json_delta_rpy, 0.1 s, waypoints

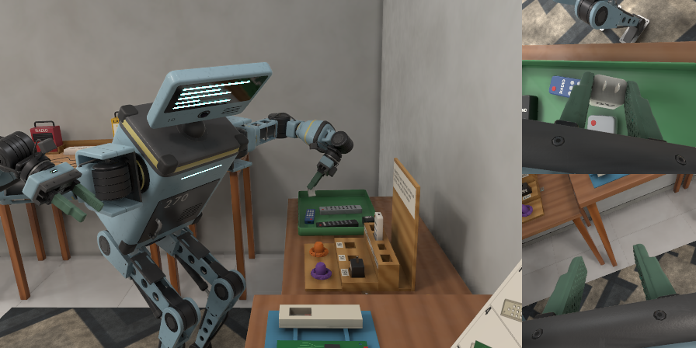R 336 -449 320, 73 32 -60, 40 -92 1, 50. L 298 458 99, -32 -59 -74, -45 78 -43, 32. Base. Camera 1185 -879 643, -62 73 -29, 77 63 -5

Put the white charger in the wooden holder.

{"right": {"position": {"x": 0.1, "y": -0.4, "z": -0.1}, "rotation": {"roll": -0.4, "pitch": 0.2, "yaw": 0.5}}, "left": {"position": {"x": 40.4, "y": -37.9, "z": 1.1}, "rotation": {"roll": -2.6, "pitch": -14.4, "yaw": -14.7}, "grip": 0.19}, "base": {"forward": 0.0, "left": 0.1, "turn_left": 0.0}}
